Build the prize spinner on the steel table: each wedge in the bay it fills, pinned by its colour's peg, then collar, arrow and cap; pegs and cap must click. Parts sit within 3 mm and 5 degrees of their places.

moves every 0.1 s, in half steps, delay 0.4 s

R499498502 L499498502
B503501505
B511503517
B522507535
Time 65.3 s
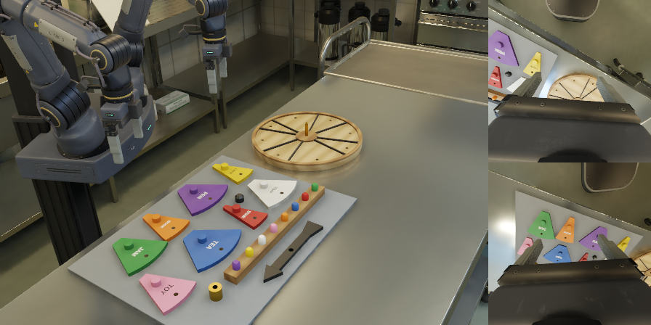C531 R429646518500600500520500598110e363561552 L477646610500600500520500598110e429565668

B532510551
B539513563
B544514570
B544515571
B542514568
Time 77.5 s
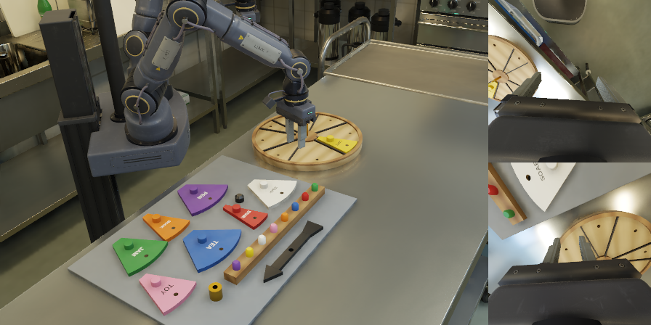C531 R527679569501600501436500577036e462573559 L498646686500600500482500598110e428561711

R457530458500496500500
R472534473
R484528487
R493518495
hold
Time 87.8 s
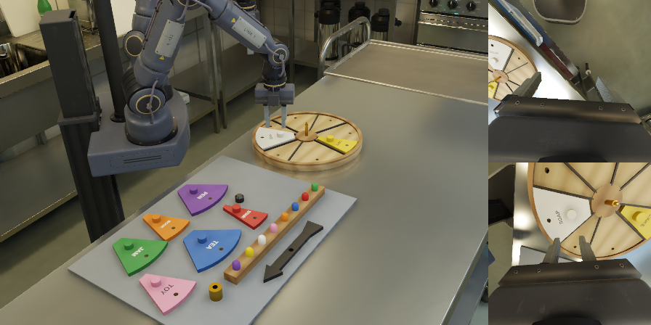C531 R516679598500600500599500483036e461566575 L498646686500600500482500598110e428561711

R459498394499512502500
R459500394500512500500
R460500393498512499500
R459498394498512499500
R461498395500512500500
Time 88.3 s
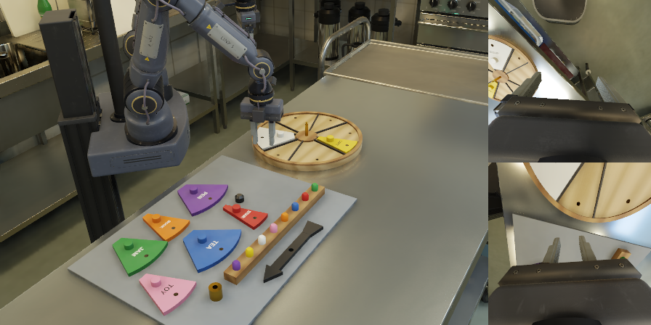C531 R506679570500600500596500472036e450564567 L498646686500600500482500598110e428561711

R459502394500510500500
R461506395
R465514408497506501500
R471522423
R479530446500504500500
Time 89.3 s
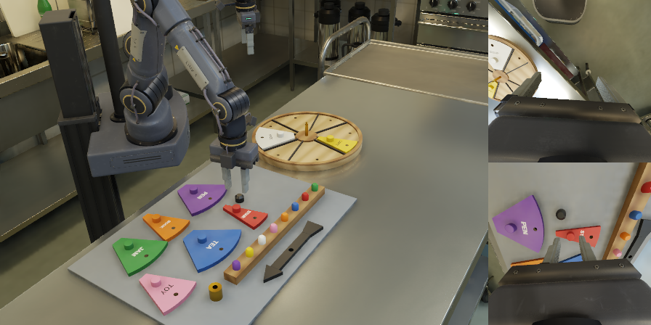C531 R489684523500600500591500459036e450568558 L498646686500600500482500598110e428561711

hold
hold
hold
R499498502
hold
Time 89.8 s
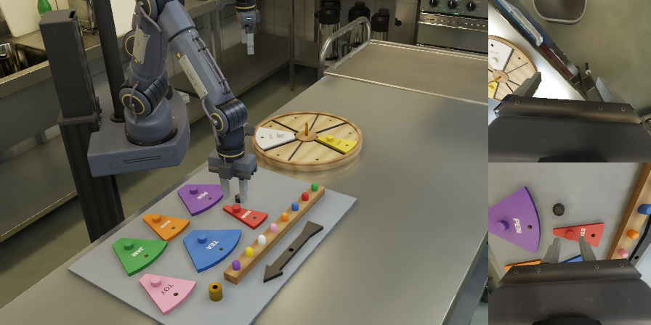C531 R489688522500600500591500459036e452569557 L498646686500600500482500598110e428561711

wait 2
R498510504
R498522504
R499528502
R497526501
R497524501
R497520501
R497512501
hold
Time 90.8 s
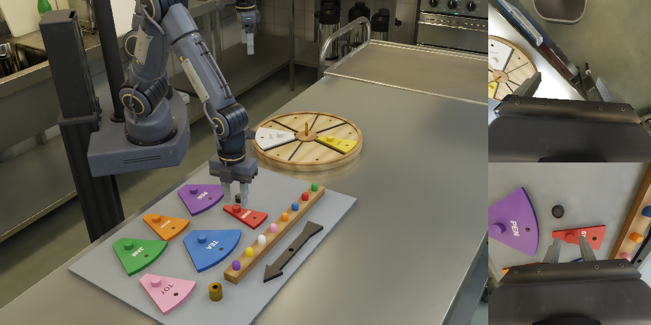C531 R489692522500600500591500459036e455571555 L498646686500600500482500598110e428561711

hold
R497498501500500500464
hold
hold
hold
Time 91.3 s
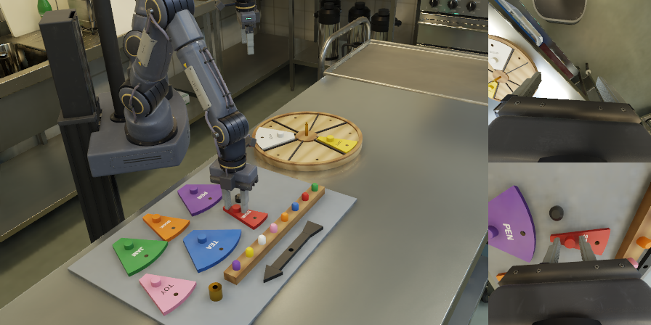C531 R489696523500600500591500459036e457573554 L498646686500600500482500598110e428561711

hold
hold
hold
hold
R500476500
R499454502
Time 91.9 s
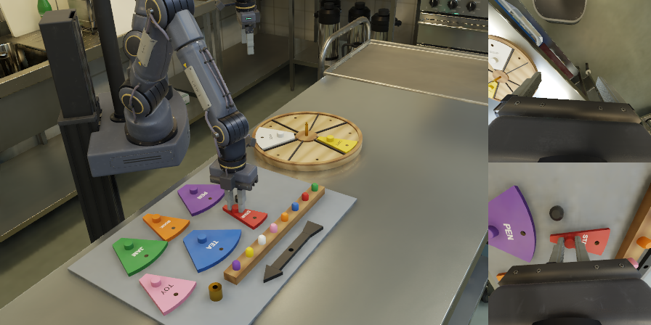C531 R489696523500600500591500459020e457573554 L498646686500600500482500598110e428561711

R501428509498496499500
R503418519498488499500
R507430529500476500500
R511454537502466501500
R513474542500460500500
R513484542500460500500
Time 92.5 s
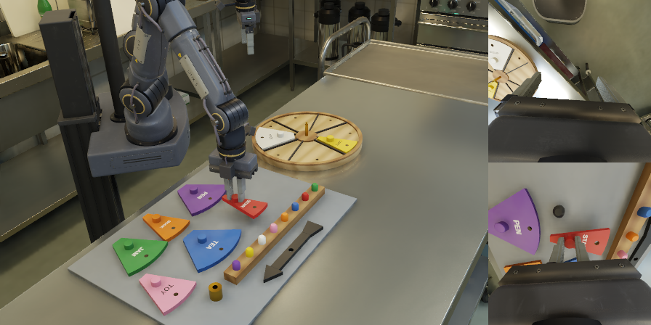C531 R489684524500600499592499462020e449567559 L498646686500600500482500598110e428561711

R513488542500460500500
R513490542500460500500
R513494542500460500500
R512496544500460500500
R512498544500460500500
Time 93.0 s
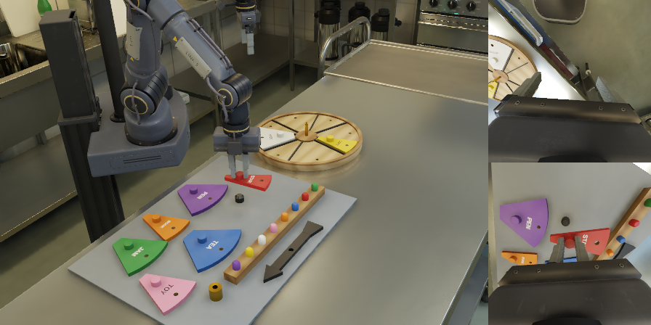C531 R493676534500600500600500494020e443564562 L498646686500600500482500598110e428561711

R514498545500460500500
R513498542500460500500
R512498544500460500500
R512498544501460498500
R514498545501458498500
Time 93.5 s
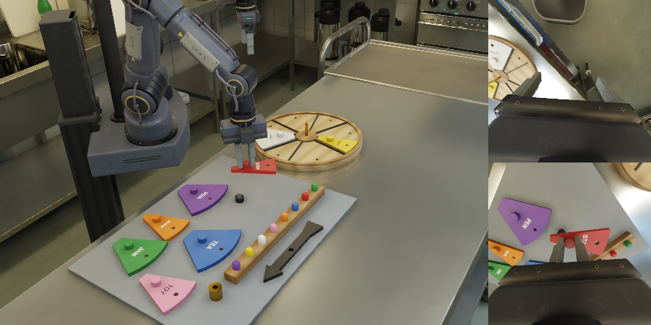C531 R497676545500600499595500530020e442564563 L498646686500600500482500598110e428561711

R515498543500458500500
R513500542500460500500
R514500545500460500500
R512498544500462500500
R512498544500460500500
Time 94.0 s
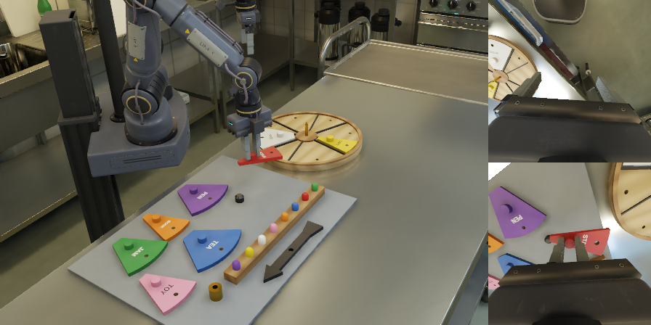C531 R501676556500600500578500562020e443564563 L498646686500600500482500598110e428561711

R513498542500460500500
R513498542500458500500
R514498545500458500500
R514498545500460500500
R513498542500460500500
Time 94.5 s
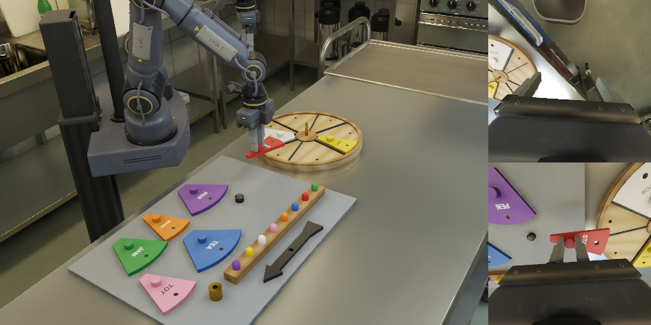C531 R504676567500600499552500586020e446564564 L498646686500600500482500598110e428561711

R513498542502460501500
R513498542502460501500
R514498545501460498500e520508499
R512498544501460498500
R513500542500460500500
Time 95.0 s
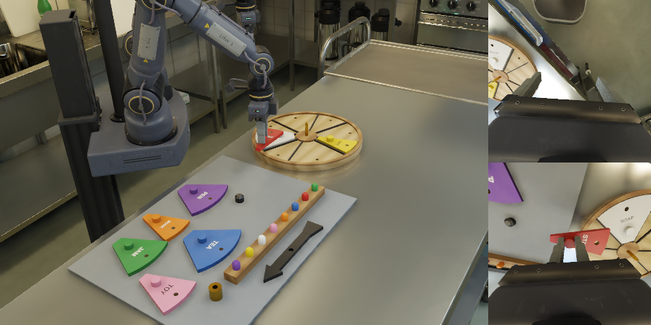C531 R508676578500600500517500599020e451565566 L498646686500600500482500598110e428561711

R513498542500460500500
R514498545500458500500
R514498545501458498500
R513500542500460500500
R513498542500460500500
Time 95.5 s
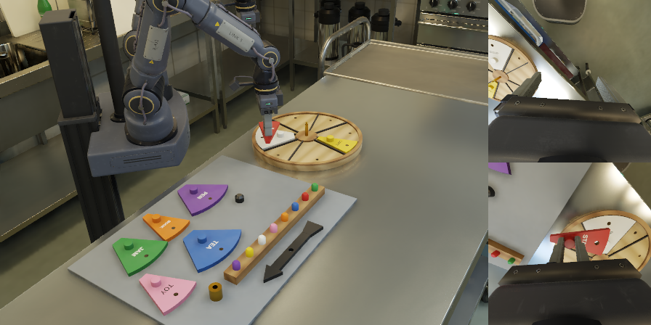C531 R512676588500600500482500598020e456567566 L498646686500600500482500598110e428561711

R513498542500460500500
R512498544501460498500
R513500542501460498500
R514498545500458500500
R512500544500460500500
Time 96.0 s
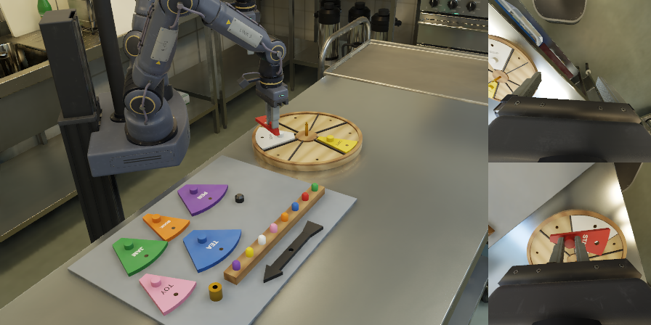C531 R516676600500600500448500585020e462569569 L498646686500600500482500598110e428561711

R514500545500460500500
R517504553500466500500
R522510563500472500500
R521520569501480498500
R520528562501488498500
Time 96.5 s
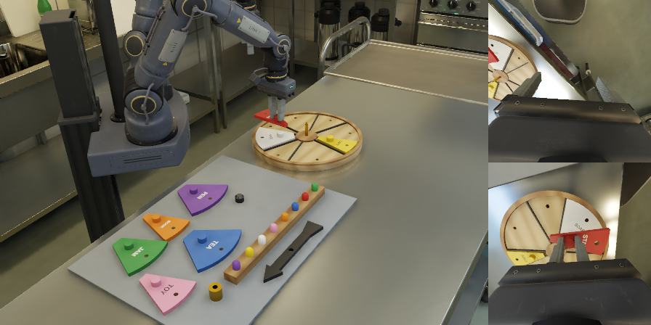C531 R520676611500600500421500561020e469572572 L498646686500600500482500598110e428561711

R514540545
R508546527
R502536510
R499520502
hold
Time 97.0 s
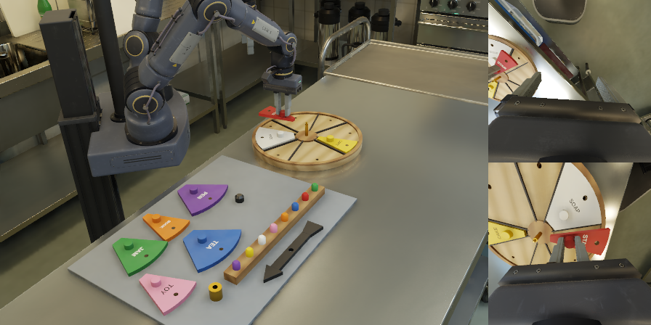C531 R525682626500600500412500548020e480578581 L498646686500600500482500598110e428561711

R498502499
hold
hold
R496504498500496500500
R495512496500494500500
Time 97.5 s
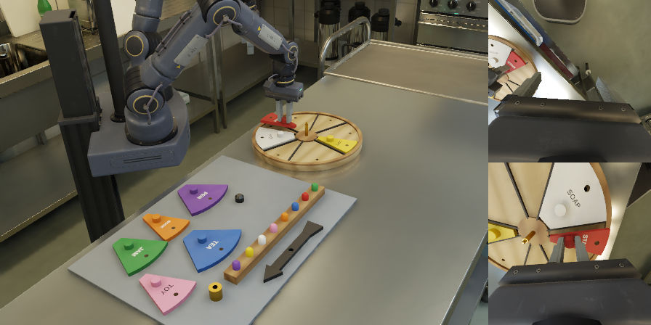C531 R526688627500600500412500548020e483580582 L498646686500600500482500598110e428561711

R497514497
R499512497
R498510499
R497510501
R497510501
R497508501
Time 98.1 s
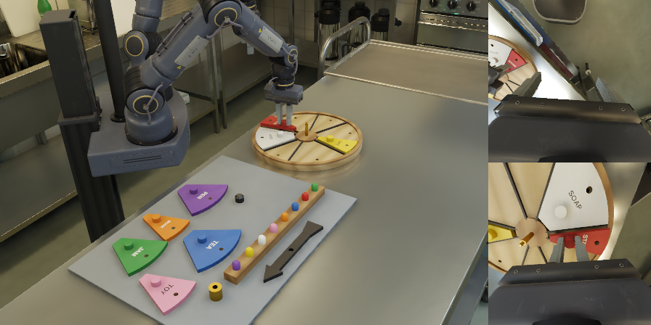C531 R525691627500600500411500545020e484582583 L498646686500600500482500598110e428561711

R498504499
hold
R498500499
hold
R498500499500500500516
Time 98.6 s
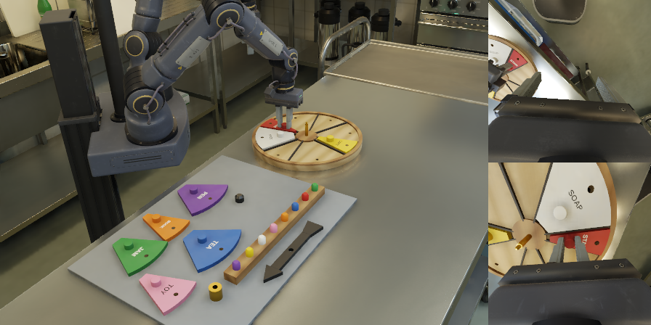C531 R525693627500600500411500546020e485583583 L498646686500600500482500598110e428561711

hold
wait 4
R497480501
R496460498
R486442486500502500500
R474438470500508500500
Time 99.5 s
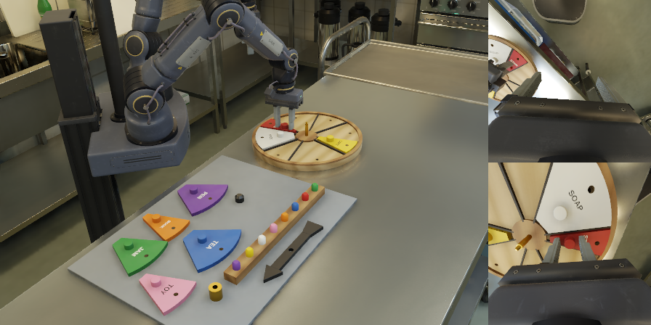C531 R525693627500600500411500546036e485583583 L498646686500600500482500598110e428561711

R455448447500518500500
R439464427500526500500
R430482417499530502500
R429492415499530502500
R429498415500530500500
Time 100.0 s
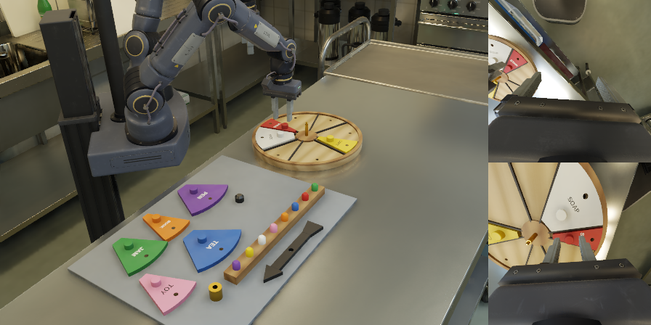C531 R522682623501600500413500549036e475575577 L498646686500600500482500598110e428561711

R427498414500532500500
R426498413500532500500
R427498414499532502500
R428500416499530502500
R428500416499530502500
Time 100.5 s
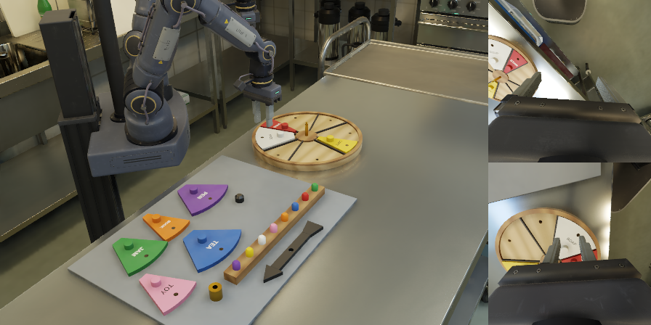C531 R505679601501600500428500570036e455566567 L498646686500600500482500598110e428561711

R428498416500530500500
R429498415498532499500
R429498415498532499500
R427500414499530502500
R428502416499526502500
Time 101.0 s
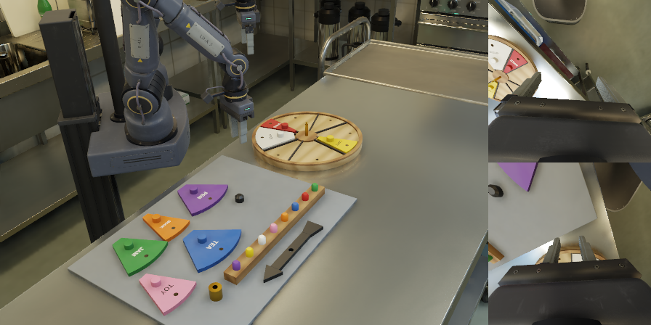C531 R487679579500600500451500587036e434562564 L498646686500600500482500598110e428561711

R430508417499522502500
R439514427497514501500
R448522437497508501500
R464530457
R475534472
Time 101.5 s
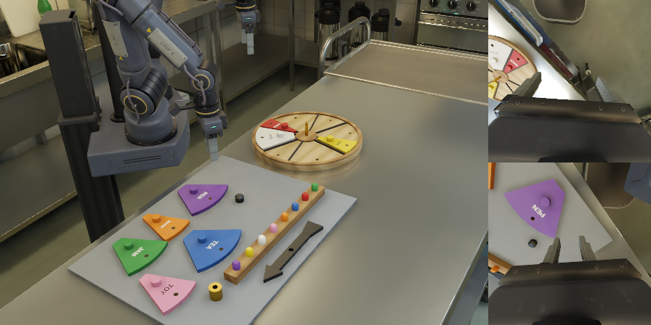C531 R469679558500600501475500597036e419560568 L498646686500600500482500598110e428561711

R488528487
R495518496
hold
hold
hold
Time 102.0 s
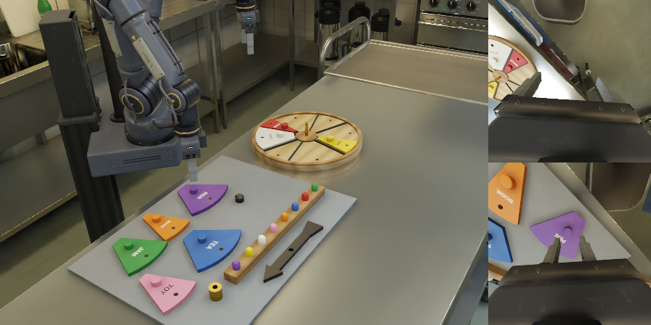C531 R459686546500600500480500598036e425561566 L498646686500600500482500598110e428561711

R499512502
R498524499
R498528499
R498524499
R497524501
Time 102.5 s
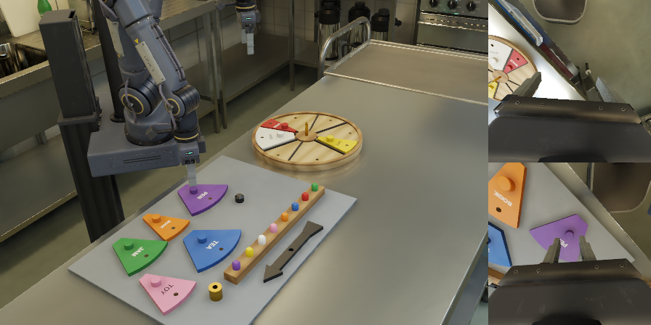C531 R459688545500600499480501598036e427561565 L498646686500600500482500598110e428561711

R497522501
R497514501
hold
hold
R497498501501500498464
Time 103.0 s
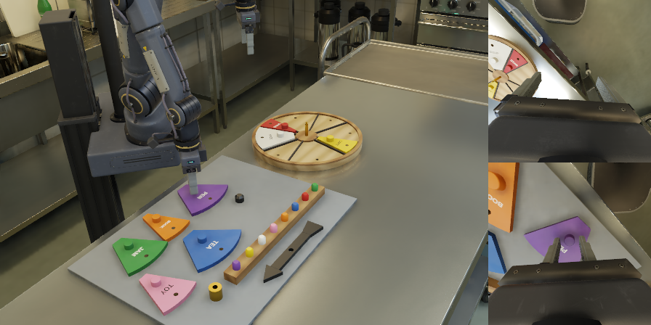C531 R459695545500600500480500598036e437563561 L498646686500600500482500598110e428561711

hold
hold
hold
hold
hold
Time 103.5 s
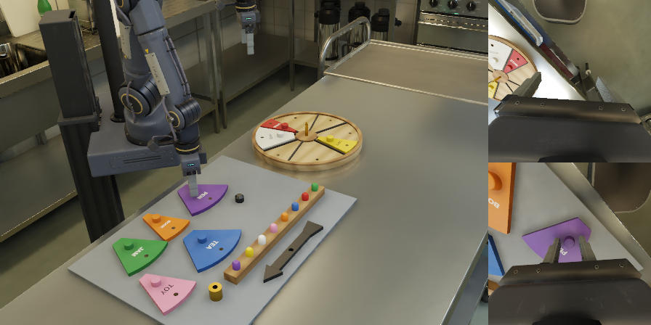C531 R459696545500600500480500598036e437564561 L498646686500600500482500598110e428561711

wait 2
R498478499
R499454502
R506428507500498500500
R511416515500492500500
R523428529500478500500
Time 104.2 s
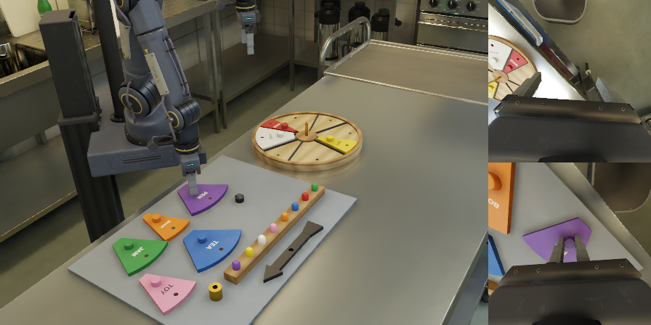C531 R459696545500600500480500598020e436563562 L498646686500600500482500598110e428561711

R533450542500466500500
R541472547500460500500
R541484547500460500500
R543492548500458500500
R540496549500460500500
